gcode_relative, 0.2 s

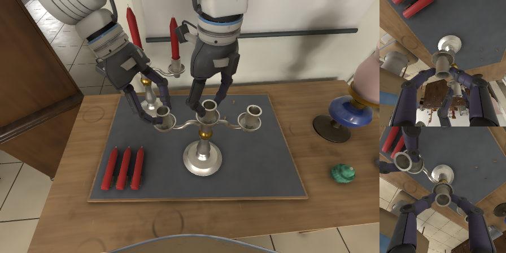R 353 -43 255, 0 0 -100, 65 -76 0, 25, tips 0 -20 147, 0 21 148. L 354 58 235, -18 -43 -88, 92 -38 0, 24, tips 0 21 146, 0 -20 146. Base. Head -1 54. Camera 99 0 530, 59 -1 -81, -1 -100 0

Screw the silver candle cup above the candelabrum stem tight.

T1 G91 G1 X0.0 Y0.0 Z0.0 A0.0 B0.0 C0.0 S7.8
T1 M100 (thumb) 0.0 15.1 -7.2
T1 M100 (index) 0.0 -23.5 -11.2
T2 G91 G1 X0.0 Y0.0 Z0.0 A0.0 B0.0 C0.0 S8.8
